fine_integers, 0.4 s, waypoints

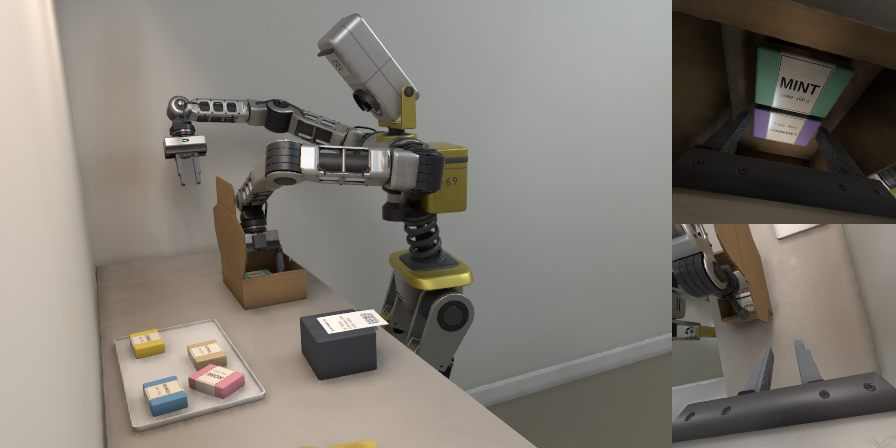R 571 -186 1145, -9 41 -91, 98 20 -1, 30. L 405 15 907, -7 33 -94, -98 -21 0, 93. Base. Camera 463 1403 1371, -18 -96 -23, -98 19 -4
57129,-18601,114506,-17513,-21512,-3814,3010,40520,1494,90664,-22521,18217,3925,9320,0,0,0

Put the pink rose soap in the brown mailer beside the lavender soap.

57102,-18661,114511,-17512,-21512,-3812,3010,40476,1579,92923,-22459,18257,3978,9320,7,-2,-3
